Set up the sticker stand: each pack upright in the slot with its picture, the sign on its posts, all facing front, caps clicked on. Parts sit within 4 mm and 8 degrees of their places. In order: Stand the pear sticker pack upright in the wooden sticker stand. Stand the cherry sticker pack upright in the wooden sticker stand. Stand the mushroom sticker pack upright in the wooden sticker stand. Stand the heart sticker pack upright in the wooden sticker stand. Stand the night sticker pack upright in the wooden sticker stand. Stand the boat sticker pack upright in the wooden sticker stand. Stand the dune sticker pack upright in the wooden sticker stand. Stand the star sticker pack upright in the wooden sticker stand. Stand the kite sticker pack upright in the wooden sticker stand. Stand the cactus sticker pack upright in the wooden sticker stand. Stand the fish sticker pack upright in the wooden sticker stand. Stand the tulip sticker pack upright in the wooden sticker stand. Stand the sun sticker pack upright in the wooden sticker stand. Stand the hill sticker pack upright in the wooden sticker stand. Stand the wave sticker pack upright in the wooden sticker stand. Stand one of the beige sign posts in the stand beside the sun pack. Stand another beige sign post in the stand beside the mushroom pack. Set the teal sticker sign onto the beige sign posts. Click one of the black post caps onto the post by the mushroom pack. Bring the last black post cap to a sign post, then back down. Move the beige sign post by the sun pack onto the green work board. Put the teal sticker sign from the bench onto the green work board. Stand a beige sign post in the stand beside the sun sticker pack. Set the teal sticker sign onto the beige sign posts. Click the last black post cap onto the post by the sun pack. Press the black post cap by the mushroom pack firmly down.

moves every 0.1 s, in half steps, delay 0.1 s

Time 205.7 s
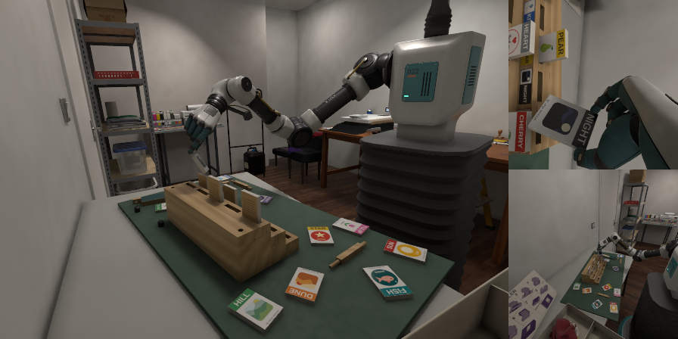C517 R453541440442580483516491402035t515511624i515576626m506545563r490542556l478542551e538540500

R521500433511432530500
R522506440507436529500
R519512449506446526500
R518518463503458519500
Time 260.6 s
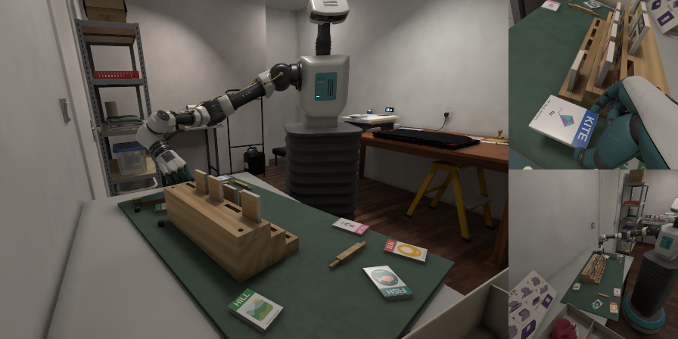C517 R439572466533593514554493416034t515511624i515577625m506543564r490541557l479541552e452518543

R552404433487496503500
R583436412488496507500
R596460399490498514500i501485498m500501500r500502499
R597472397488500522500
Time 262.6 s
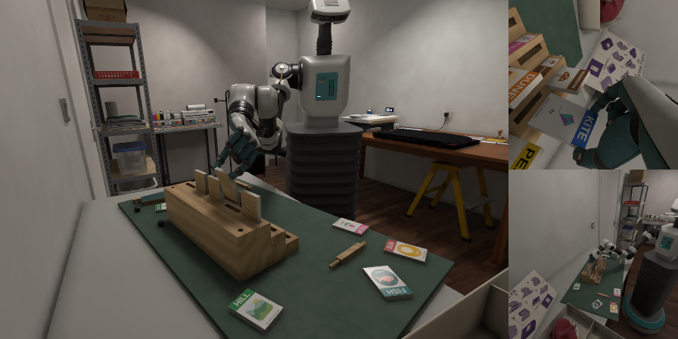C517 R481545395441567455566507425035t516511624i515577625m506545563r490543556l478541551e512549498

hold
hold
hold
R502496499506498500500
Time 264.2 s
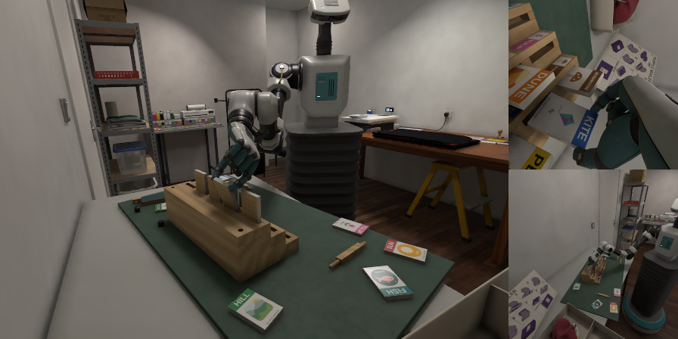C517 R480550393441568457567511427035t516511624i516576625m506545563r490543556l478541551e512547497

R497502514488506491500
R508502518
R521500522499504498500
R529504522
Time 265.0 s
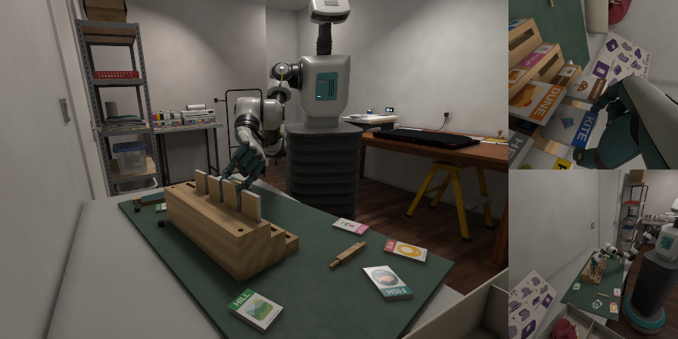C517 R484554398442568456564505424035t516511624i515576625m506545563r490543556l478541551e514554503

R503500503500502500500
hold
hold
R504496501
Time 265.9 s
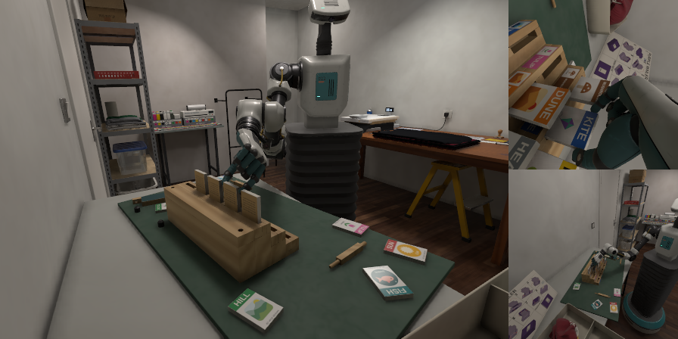C517 R485553399442568456564505423039t516508624i515579626m506545563r490543556l478541551e515554503

R507462522503500497500m500499507r500496503l501497503
R490458530504504493500t499500500i500505500m500498507r500499505l500498505
R463464540505506487500i500501500m500499507r500499503
R427476549511508482500t500503500r500501505l500500502
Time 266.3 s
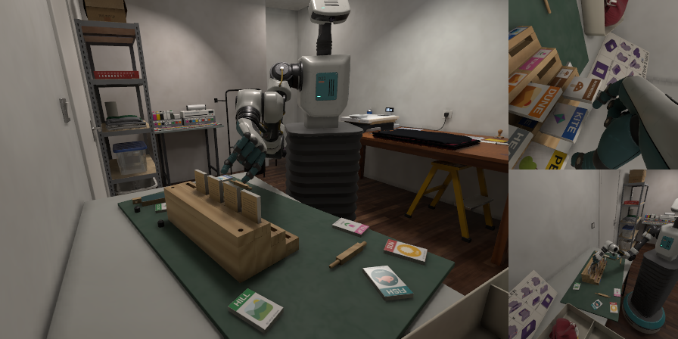C517 R483547404444572459563504422045t515506624i515587625m506543571r490541560l478539555e510553504

R398490558514510477500m500501503l501500502
R384502567519512474500
R380512572522514472500m500500501r500500502
R384522575524514471500l500500502
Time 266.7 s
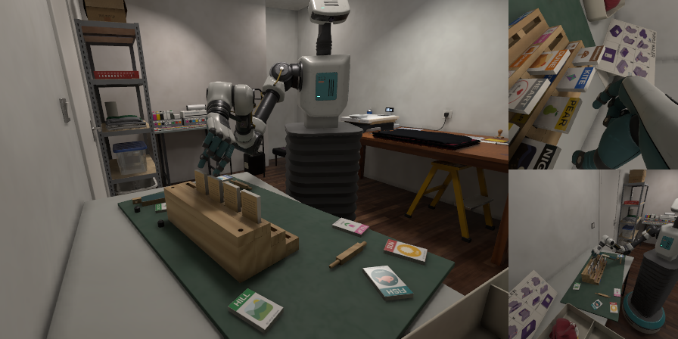C517 R462548416454584472557504418043t515507624i515587625m506544574r490541564l479539557e484546513

R387528576524514471500
R387530578522514471500r500499501
R387526578518516472500l500500501
R386524582516518471500
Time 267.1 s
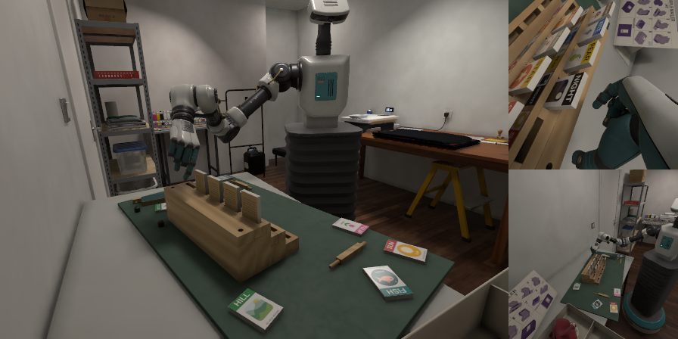C517 R437555433472596491549506413043t515507624i515587625m506543574r490540566l478539559e464533527

R389524585512518468500
R398538585508516467500
R413562581504516470500
R436582572503514474500
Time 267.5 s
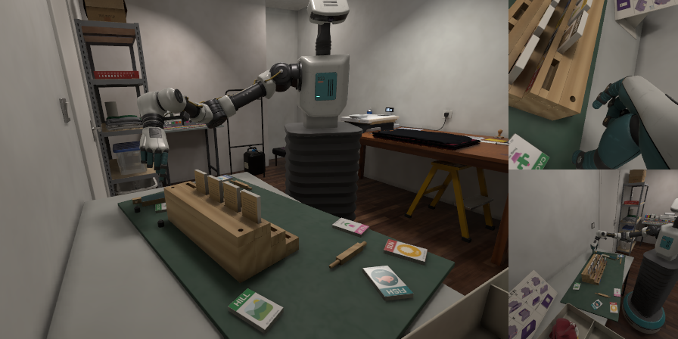C517 R420563447490599498541502409043t515507624i515587625m506543574r490540566l478539559e454521537

R455590561501512480500
R474580543499508487500
R489568526500506494500
R498548514
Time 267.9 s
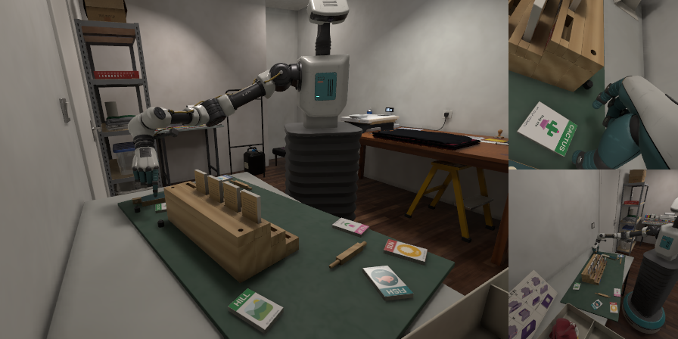C517 R414579456500600498535498406043t515507624i515587625m506543574r490540566l478539559e455523539

R502528507
R503510503500500500500
hold
hold
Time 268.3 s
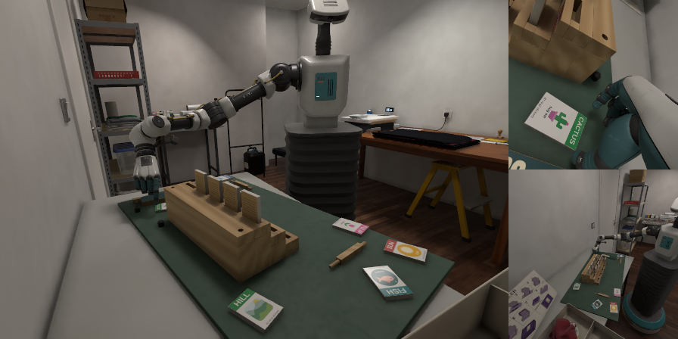C517 R413583457501600498534498406043t515507624i515587625m506543574r490540566l478539559e456525538

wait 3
R506496501
hold
hold
R503496503
hold
hold
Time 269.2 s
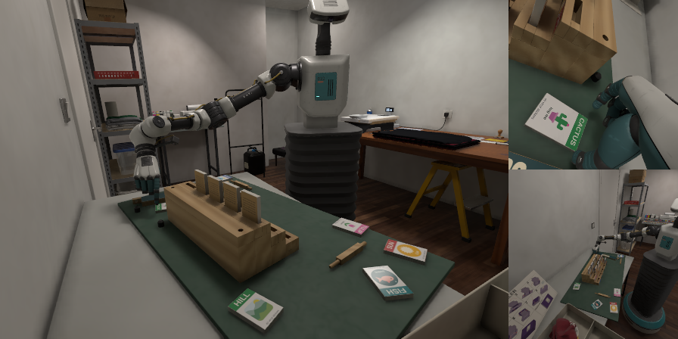C517 R414583457501600499534498406043t515507624i515587625m506543574r490540566l478539559e456525538

R504504501
R504514501
R504524501
R501526502
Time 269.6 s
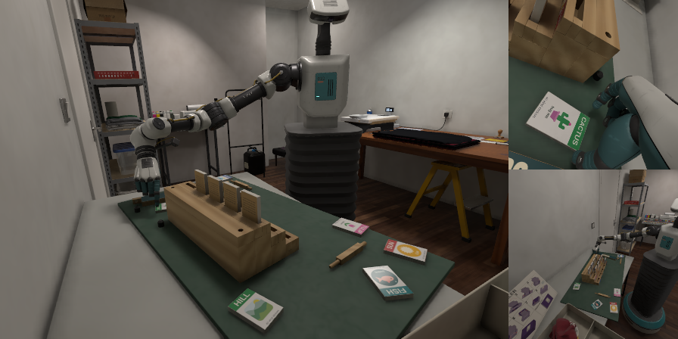C517 R414586457501600498534498406043t515507624i515587625m506543574r490540566l478539559e457526537

R501526502
R504522501
R504514501
R504506501
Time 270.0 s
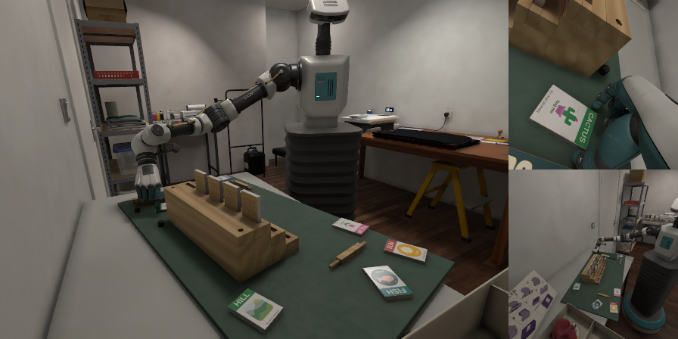C517 R414592457501600499534498406043t515507624i515587625m506543574r490540566l478539559e459529534

hold
hold
Rt500506500i500495500
R503500503500500498500t500510500
Ri500494500
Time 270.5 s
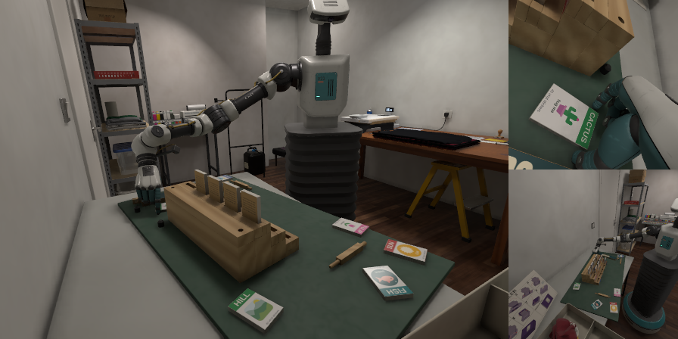C517 R414592457501600499534499406041t515507624i515584625m506543574r490540566l478539559e459529534

R504498501501500496500t499504500i500495500
Rt500504500i500495500
Rt500504500
R504498499500500498500t500504500
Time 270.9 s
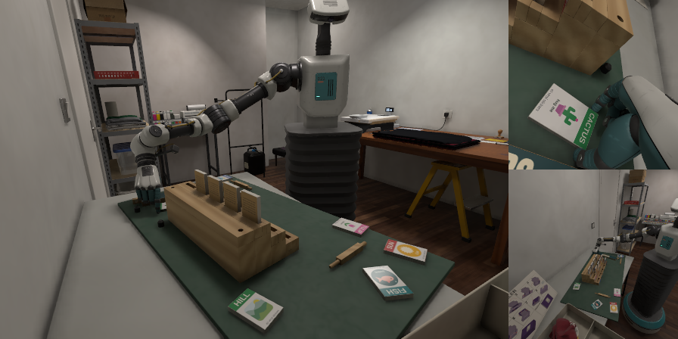C517 R413592457502600500534499406037t515509624i515579625m506543574r490540566l478539559e459528532

Rt500510499i501493499m500500498r500500498l501501498
Rt500515499i501487499m500500497r500500497
Rt500516498i501487498m500500497l501500497
Rt500517498i501485498m500500497r500500497l500500498
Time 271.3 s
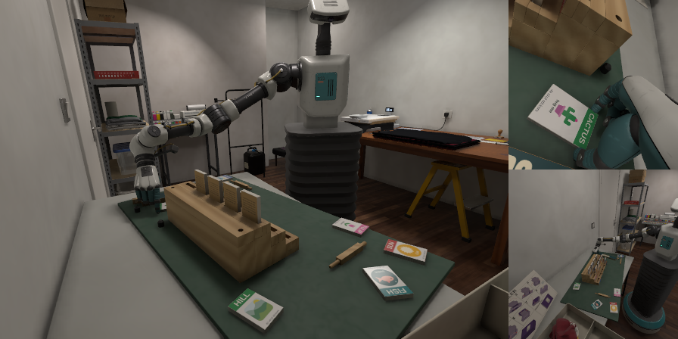C517 R413592457503600500534499406034t515511624i515577625m506543571r490540563l479540557e460528530

R505496503m500500497r500500497l500500498
R505490503m500500497l500500498
R503480503m500500497r500500497l501501498
R504468501
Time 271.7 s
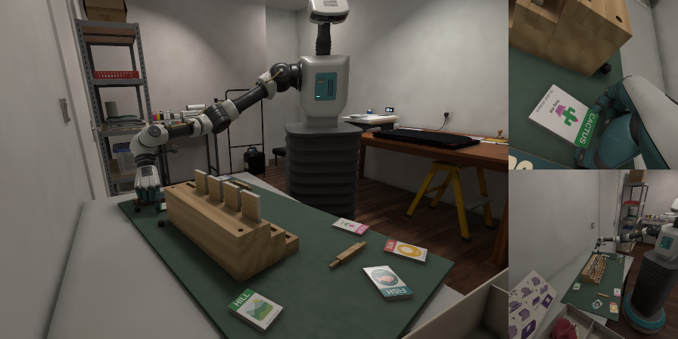C517 R414591457503600500534499406034t515512624i515577625m506543568r491540560l479540555e459528532

R504454499m500500497r500501497l500501498
R509444496500496500500
R513426491504492501500
R520408485508488502500t502516499m500501498r499501498l500501498
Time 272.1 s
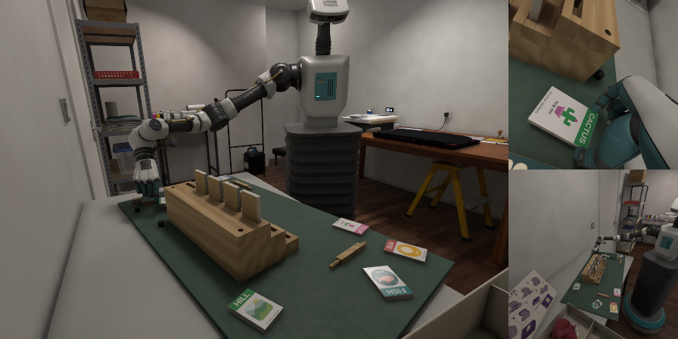C517 R414583456503600500536499407034t515512624i515577625m506544565r491541558l479541553e457525534

R536394472510484502500
R558390459514480503500
R578408444506474510500t501516498m500501499r500502499
R590438430493468519500
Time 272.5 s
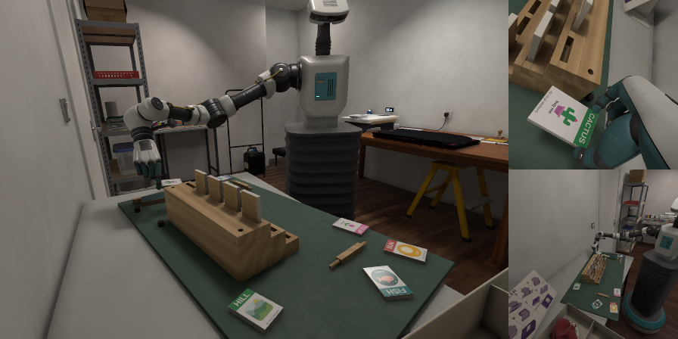C517 R424562448499600508548507413034t515512625i515577625m506545563r490542556l478542551e458523527

R578452444478466528500
R555440477470464536500
R553432510470460544500
R576442526478458546500
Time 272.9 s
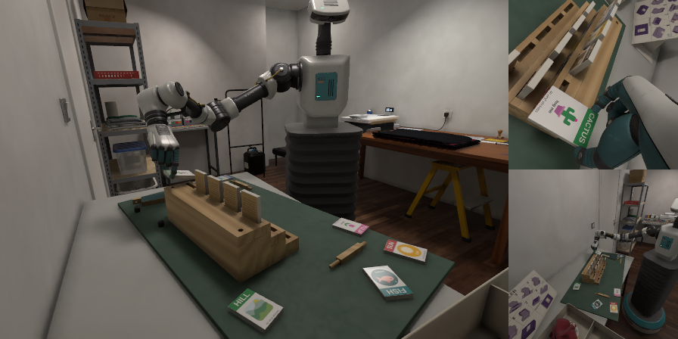C517 R435551441476596489566508425035t515512624i515578625m506545563r490543555l478542551e455522535

R608472522483462543500
R630502509482470539500
R631522495475480533500
R612524483467492523500
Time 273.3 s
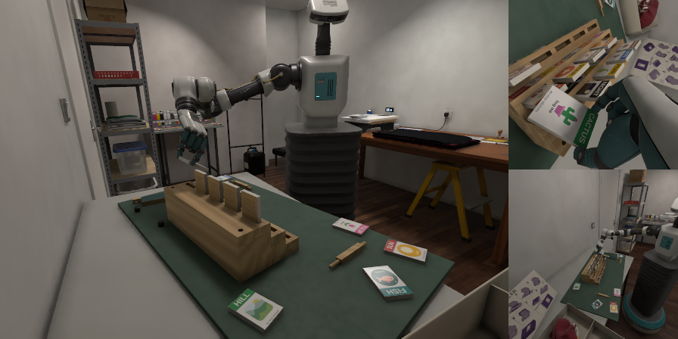C517 R456550443455584470577519438035t515512624i515578625m506545563r490543555l478542551e451518548

R585516476461502517500
R562508475455508513500
R547506479453512515500
R537510485454516517500
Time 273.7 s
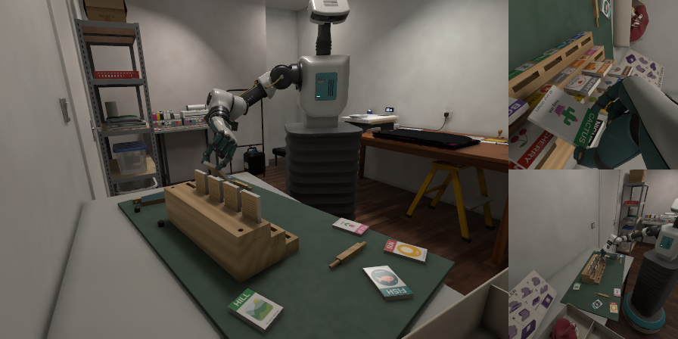C517 R468552438448570452574509433035t515512624i515578625m506545563r490543555l478542551e464540551

R531522493461514525500
R527536501469512531500
R523542506479508534500
R521542507489504528500
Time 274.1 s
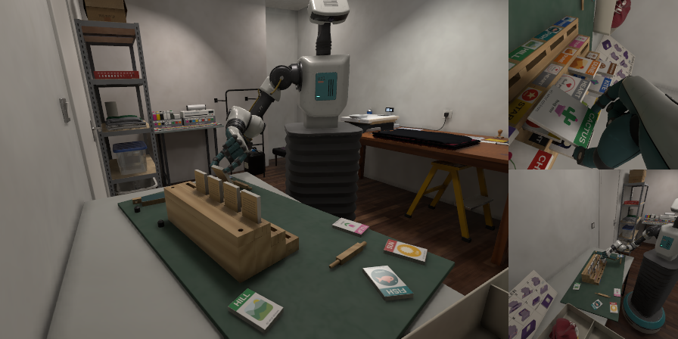C517 R473556437434548442567503426035t515512624i515578625m506545563r490543555l478542551e490562555

R513536505495500519500
R508532502499500510500
R502524500499500504500t499515498i502484497
R502516499
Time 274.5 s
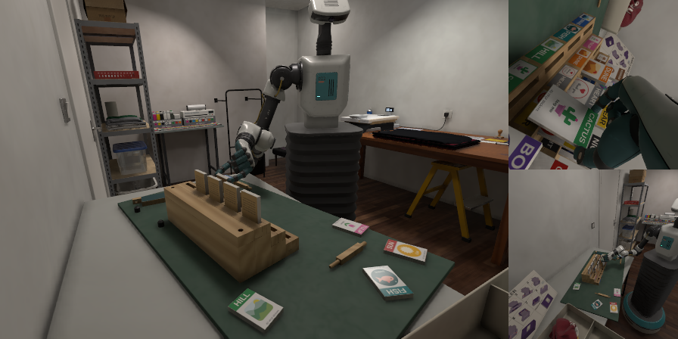C517 R475563438428538441566508425035t515512624i515578625m506545563r490543555l478542551e499566557

R502510500
hold
hold
Rt502516499i501485498
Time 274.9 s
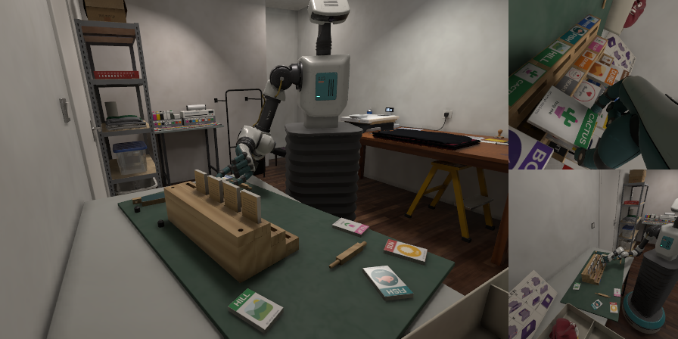C517 R475565438428537441566508425035t514511624i515577625m506545563r490543555l478542551e499567558

hold
hold
hold
R502498499
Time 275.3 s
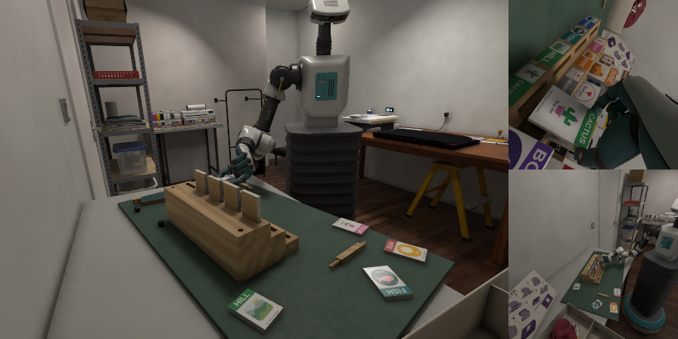C517 R475565438428537441566508425035t515512625i515577625m506545563r490543555l478542551e499566558

R501498496
hold
hold
hold
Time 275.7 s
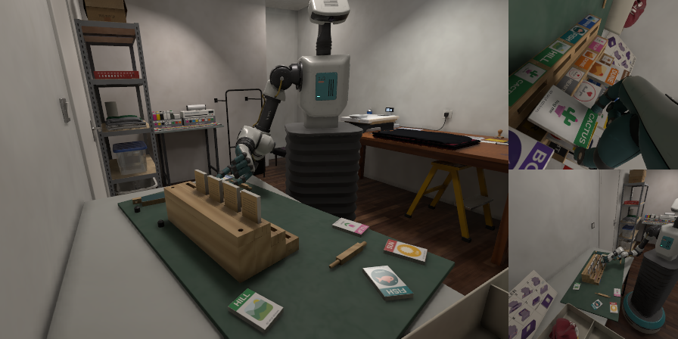C517 R475565437428537441566508425035t515512625i515577625m506545563r490543555l478542551e499567558

R504504499504500499500
R505508497508498500500
R503510495508498500500
R501506496
R499504496
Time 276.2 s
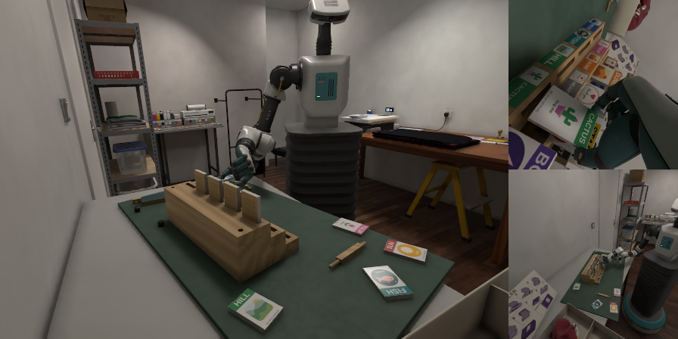C517 R475567437429540442566511426035t515512625i515577625m506545563r490543555l478542551e500567556

R497502495
R500502494
R501502494
R505502497499502498500
